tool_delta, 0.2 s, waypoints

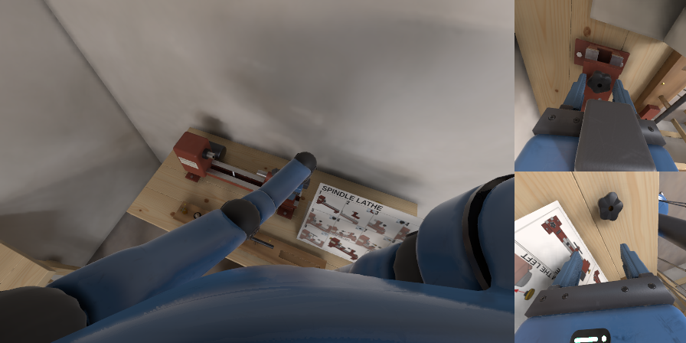R 458 880 66, -18 98 -6, -57 -15 -81, 70. L 147 822 384, -5 100 2, -33 0 -94, 51. Base. Camera 1718, 0 86 50, 100 0 0

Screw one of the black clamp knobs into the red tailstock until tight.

R500500500 L500500500500500447500 B500500500
